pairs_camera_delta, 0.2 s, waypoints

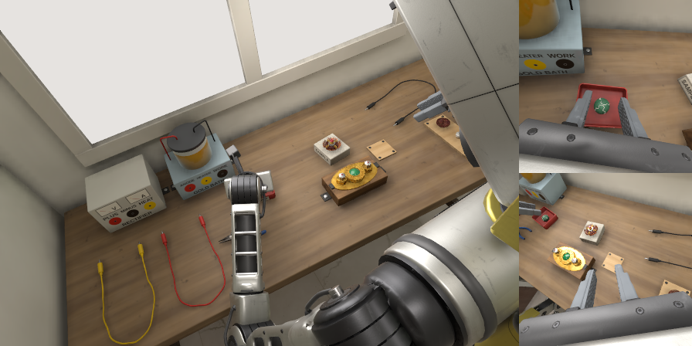R 387 -147 766, -46 29 84, 45 -74 50, 31. L -20 19 866, 4 -8 100, 98 -19 -6, 44. Base. Camera 737, -16 -62 -77

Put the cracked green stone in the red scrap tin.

R: position x=+0 y=+0 z=+0 | L: position x=-4 y=-11 z=-48 rotation rx=-0.2 ry=+0.0 rz=+0.0 | base forward=+0 left=+0 turn_left=+0.0
